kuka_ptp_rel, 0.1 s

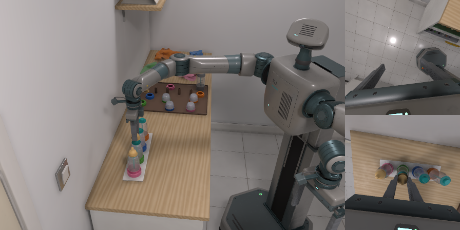R joints 91 22 -89 59 -90 92 -116, 772 -196 169, 0 -1 -100, -45 -89 1, 33. L joints 11 104 1 115 107 -94 24, 406 547 291, 0 0 -100, 0 -100 0, 128. Torso joints 744. Base. Camera 1032 979 1111, -29 -77 -57, -94 35 1

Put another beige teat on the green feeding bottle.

R: PTP_REL {A1 -0.45, A2 0.26, A3 -0.01, A4 0.37, A5 -0.13, A6 -0.54, A7 0.10}
R: GRIP(29.5)
